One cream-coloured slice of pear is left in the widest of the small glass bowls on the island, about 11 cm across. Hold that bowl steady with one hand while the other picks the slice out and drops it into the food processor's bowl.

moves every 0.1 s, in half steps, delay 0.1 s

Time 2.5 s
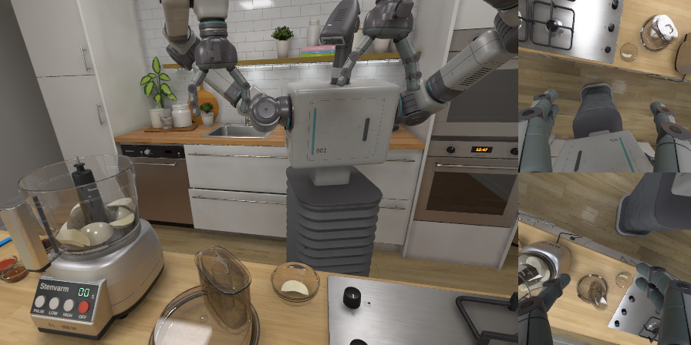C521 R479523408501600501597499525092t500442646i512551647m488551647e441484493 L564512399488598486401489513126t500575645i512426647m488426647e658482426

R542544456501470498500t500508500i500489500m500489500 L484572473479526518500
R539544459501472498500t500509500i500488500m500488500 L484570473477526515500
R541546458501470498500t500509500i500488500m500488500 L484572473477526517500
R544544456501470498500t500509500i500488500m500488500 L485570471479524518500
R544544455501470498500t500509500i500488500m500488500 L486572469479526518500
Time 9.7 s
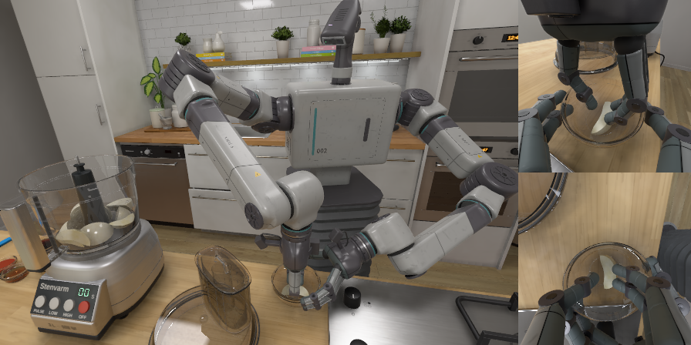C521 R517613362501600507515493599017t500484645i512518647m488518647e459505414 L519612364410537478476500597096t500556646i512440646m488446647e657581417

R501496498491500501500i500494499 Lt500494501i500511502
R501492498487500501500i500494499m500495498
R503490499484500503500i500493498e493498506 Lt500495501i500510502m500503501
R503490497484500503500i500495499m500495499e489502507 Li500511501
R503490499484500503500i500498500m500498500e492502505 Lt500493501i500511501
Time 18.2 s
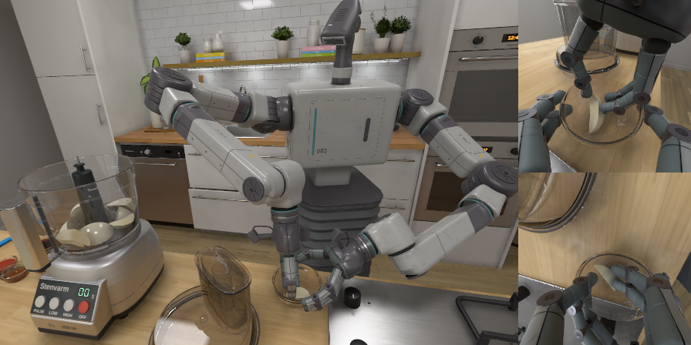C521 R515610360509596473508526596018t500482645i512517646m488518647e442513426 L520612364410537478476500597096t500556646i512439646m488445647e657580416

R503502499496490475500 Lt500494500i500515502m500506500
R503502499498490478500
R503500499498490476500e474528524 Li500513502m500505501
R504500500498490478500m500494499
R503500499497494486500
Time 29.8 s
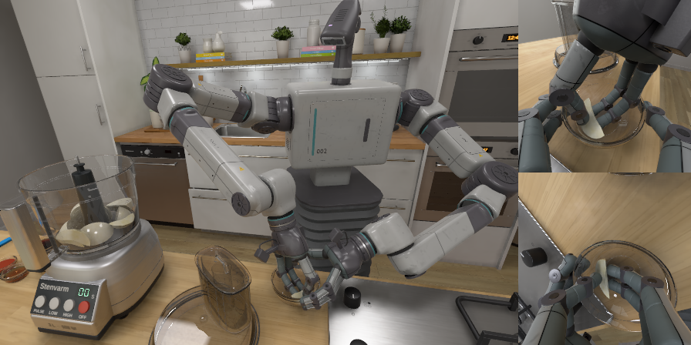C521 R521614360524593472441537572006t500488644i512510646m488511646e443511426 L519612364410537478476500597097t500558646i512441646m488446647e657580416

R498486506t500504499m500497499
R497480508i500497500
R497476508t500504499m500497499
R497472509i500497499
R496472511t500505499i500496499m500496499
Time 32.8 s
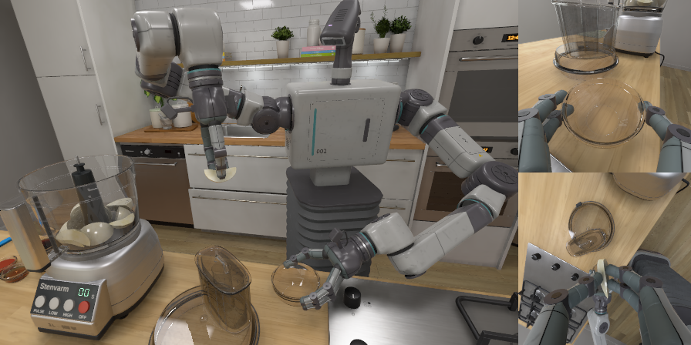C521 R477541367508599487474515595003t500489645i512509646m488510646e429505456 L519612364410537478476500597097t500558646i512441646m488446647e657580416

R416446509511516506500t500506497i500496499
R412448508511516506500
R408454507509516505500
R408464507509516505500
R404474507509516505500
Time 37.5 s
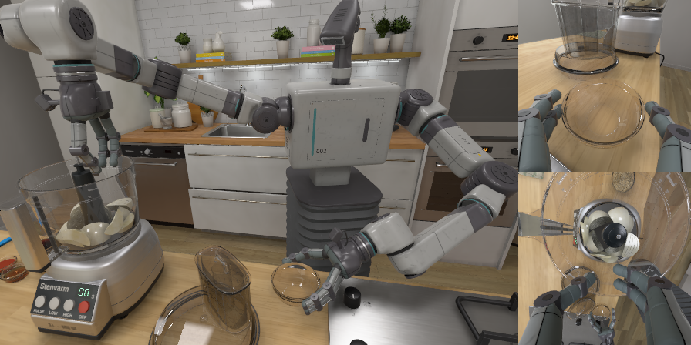C521 R424539370500600500497500600024t500479645i512520647m488520646e428505461 L519612364410537478476500597121t500569646i512430646m488433647e657580416

R511440504 L505496504
R518442504t500497500i500503500m500503500 L511492504i500501500
R526444505t500491500i500509500m500508500 L521486508
R532448505t500486500i500514500m500514500e521464495 L531480509
R538454506t500487500i500513500m500513500e522466498 L548470514
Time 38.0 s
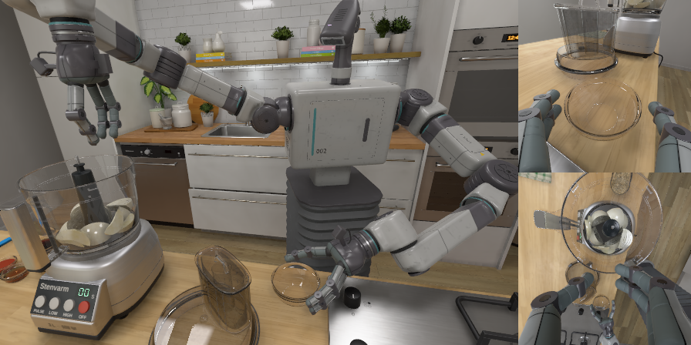C521 R429523370500600500497500600038t500471645i512527647m488527647e433495460 L523610365410538478476500597125t500572646i512429647m488430647e661579417

R542458507t500492500e524464498 L560458516
R547462507e526464499 L568448519
R549462505 L564438517
R547468507 L556430516
R540472506 L545424512
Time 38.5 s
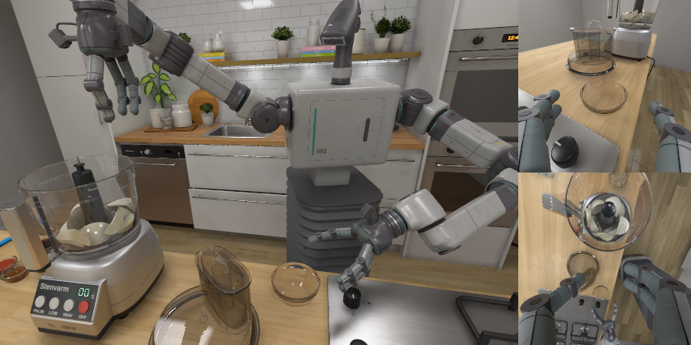C521 R441514371499600500497500600054t500464645i512535647m488535646e439487460 L539596369410537478476500597125t500572646i512429646m488430647e677570420

R532476505 L530426511
R526480503 L521434508
R520486503 L515450506
R514490503 L509468503
L505482504
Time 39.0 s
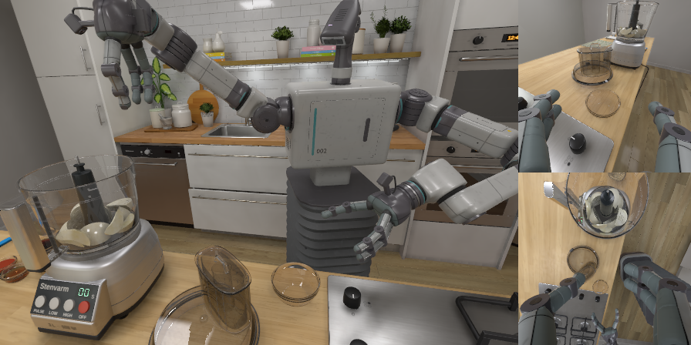C521 R446510371499600500497500600054t500464645i512535647m488535646e441485460 L544582370410538478476500597125t500572646i512429646m488430647e683562420

hold
hold
R503496503
hold
hold
L504498501
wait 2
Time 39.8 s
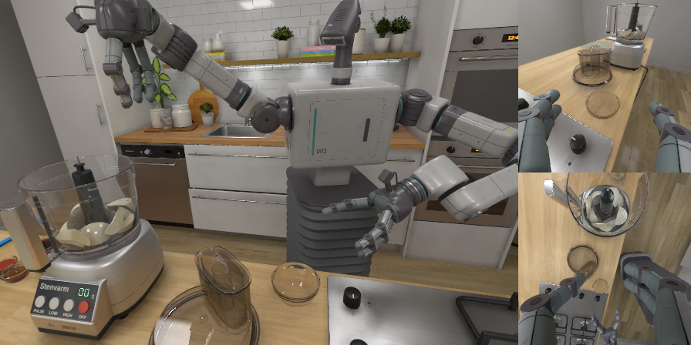C521 R447510371500600500497500600054t500464645i512535647m488535646e441484460 L544581370410537478476500597125t500572646i512429646m488430647e683561421

hold
hold
hold
hold
hold
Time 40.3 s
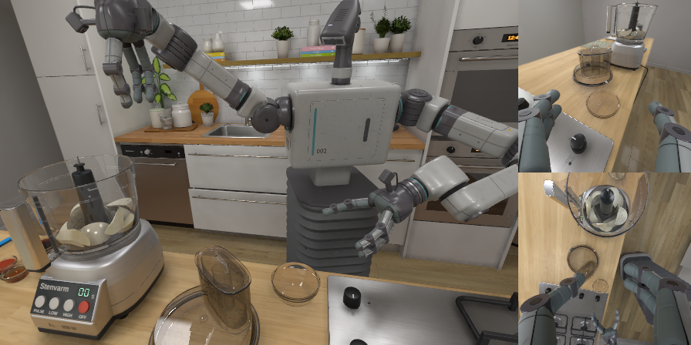C521 R447510371500600500497500600054t500464645i512535647m488535646e441484460 L544581370410537478476500597125t500572646i512429646m488430647e683561421

hold
hold
hold
hold
hold
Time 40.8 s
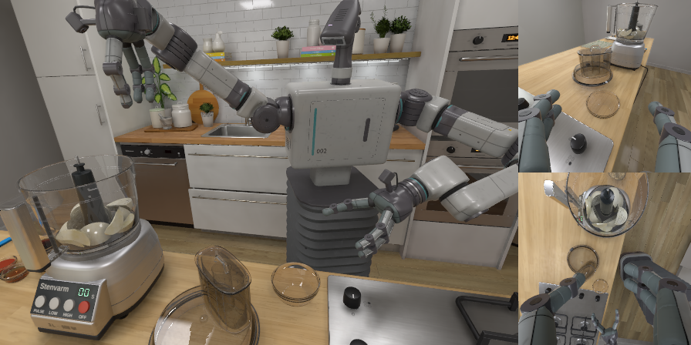C521 R447510371500600500497500600054t500464645i512535647m488535646e441484460 L544581370410537478476500597125t500572646i512429646m488430647e683561421

done
